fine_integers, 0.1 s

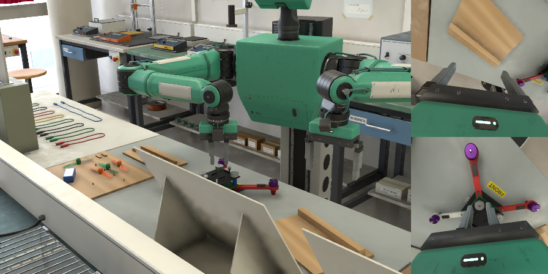R 491 -5 90, 0 0 -100, -52 85 0, 30. L 564 384 171, 0 0 -100, -3 -100 0, 110. Base. Camera 1688 825 680, -76 -56 -33, -58 81 -4
49128,-466,9045,-8558,30208,-27,3045,56443,38359,17084,-31379,542,-4,11000,0,0,0

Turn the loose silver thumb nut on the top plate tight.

49175,-429,9083,-15854,27111,-25,3045,56441,38350,17066,-31372,541,-2,11000,1,0,0
